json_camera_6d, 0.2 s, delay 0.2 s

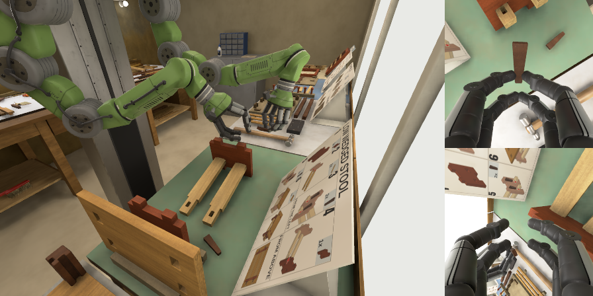R 65 -57 646, 72 62 32, -69 56 46, 26, tips 19 -21 146, 18 21 147, -18 21 147, -18 -21 147. L 191 -78 777, -21 88 42, -47 -47 75, 7, tips 18 11 146, 18 -12 146, -18 -5 145, -18 5 145. Base. Camera 485, -4 -85 -52
{"right": {"position": [0.065, -0.057, 0.646], "rotation": [-0.101, 0.552, -0.827, -0.691, 0.560, 0.458], "gripper": 0.026, "thumb": [0.019, -0.021, 0.146], "index": [0.018, 0.021, 0.147], "middle": [-0.018, 0.021, 0.147], "ring": [-0.018, -0.021, 0.147]}, "left": {"position": [0.191, -0.078, 0.777], "rotation": [-0.855, 0.046, -0.516, -0.475, -0.469, 0.745], "gripper": 0.007, "thumb": [0.018, 0.011, 0.146], "index": [0.018, -0.012, 0.146], "middle": [-0.018, -0.005, 0.145], "ring": [-0.018, 0.005, 0.145]}, "base": [0.000, 0.000, 0.000]}

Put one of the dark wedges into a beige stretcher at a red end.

{"right": {"position": [0.096, -0.102, 0.704], "rotation": [0.092, 0.474, -0.876, -0.542, 0.762, 0.356], "gripper": 0.027, "thumb": [0.019, -0.021, 0.146], "index": [0.018, 0.022, 0.146], "middle": [-0.018, 0.021, 0.147], "ring": [-0.018, -0.021, 0.146]}, "left": {"position": [0.205, -0.094, 0.752], "rotation": [-0.892, -0.111, -0.438, -0.341, -0.470, 0.814], "gripper": 0.000, "thumb": [0.018, -0.006, 0.138], "index": [0.018, 0.010, 0.134], "middle": [-0.018, 0.016, 0.133], "ring": [-0.018, -0.016, 0.133]}, "base": [0.000, 0.000, 0.000]}
